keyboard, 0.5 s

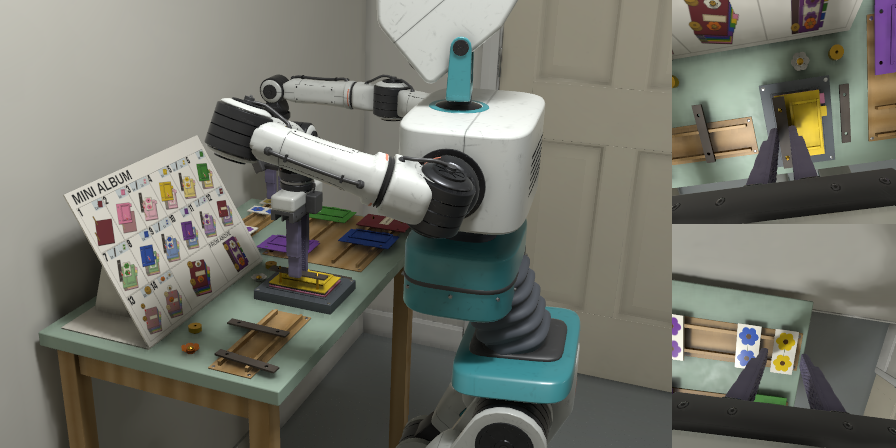R -144 694 2022, 0 100 1, 40 0 92, 52. L -70 672 1499, 0 100 0, 40 0 92, 17. Base. Camera 728, 0 36 93, 100 0 0

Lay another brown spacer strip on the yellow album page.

R> a1 f20 w1 L> f18 x4
